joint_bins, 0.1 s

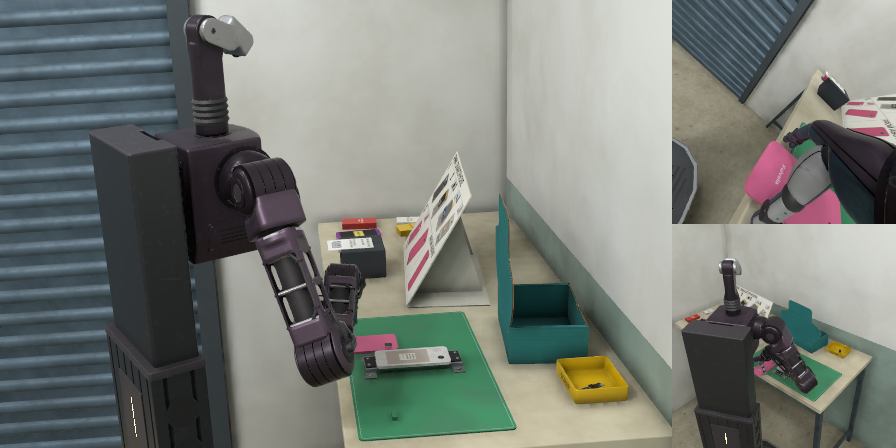R joints 0 32 -45 128 28 -67 -9, 283 -10 819, 0 0 -100, 45 89 0, 81, tips 13 -10 103, 20 89 104, 6 90 106, -8 34 56, -18 33 50. Torso joints 722. Base. Camera -600 -1615 1681, 46 83 -31, 86 -50 -5

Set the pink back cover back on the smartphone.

127 128 128 126 128 131 127 255 128 128 128 128 128 128 128 128 128 128 128 128 128 128 128 128 128 128 128
